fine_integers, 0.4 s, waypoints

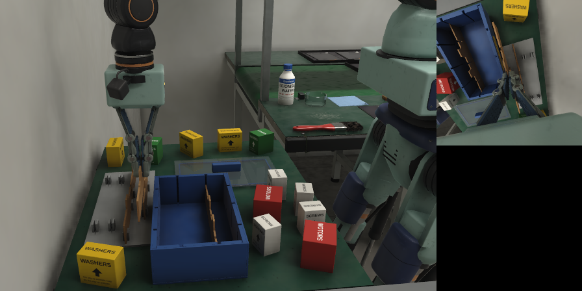R 597 121 887, 1 0 -100, 100 1 1, 2. Camera 530 822 1217, -10 -92 -39, -99 11 0
59655,12074,88650,22075,22254,118,213

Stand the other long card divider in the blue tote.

53350,17300,88593,22120,22306,61,1
